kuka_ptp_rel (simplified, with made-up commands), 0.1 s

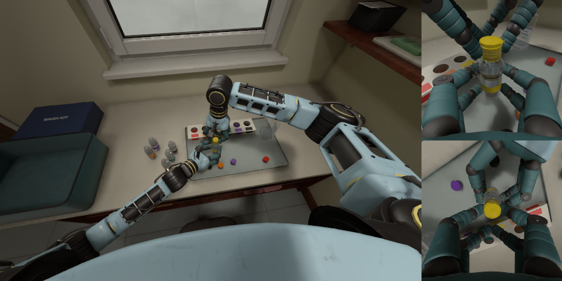R joints 70 30 -76 100 74 -96 2, 454 -85 127, -1 0 -100, 43 90 -1, 18, tips 18 -16 130, 19 18 131, -19 5 127, -19 -5 127. L joints 8 27 -56 108 -4 -16 117, 434 -75 70, 62 -74 -25, -76 -64 1, 25, tips 18 20 130, 19 -21 131, -19 -22 131, -19 21 131. Torso joints 695. Base. Head -8 56. Camera 124 -10 602, 55 -8 -83, -14 -99 0

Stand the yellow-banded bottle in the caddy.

R: PTP_REL {A1 -0.43, A2 0.59, A3 0.36, A4 0.81, A5 -0.22, A6 -0.10, A7 9.69}
R: GRIP(3.0)
L: GRIP(10.0)
